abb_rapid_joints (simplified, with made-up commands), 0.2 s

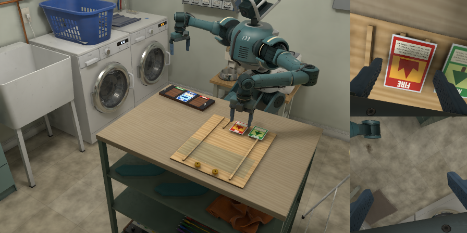R joints 97 59 -75 116 -76 107 -39, 382 -244 160, -1 1 -100, 99 16 -1, 110. L joints 106 79 -107 98 -87 89 -130, 414 456 50, 0 1 -100, -52 86 1, 76. Torso joints 312. Base. Camera 1259 1448 875, -38 -76 -53, -90 44 1
T_ROB_R: MoveAbsJ [97.2,58.6,-74.8,116.4,-76.0,107.1,-38.8], v10, fine, tool0;
T_ROB_R: g_MoveTo 110.0;
T_ROB_L: MoveAbsJ [106.5,79.5,-106.9,98.3,-87.4,89.2,-130.4], v10, fine, tool0;
T_ROB_L: g_MoveTo 76.2;
Set_torso [311.8];
Set_base [0.0,0.0,0.0];

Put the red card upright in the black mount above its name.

T_ROB_L: MoveAbsJ [104.7,79.7,-107.4,98.5,-87.7,86.8,-130.9], v80, fine, tool0;
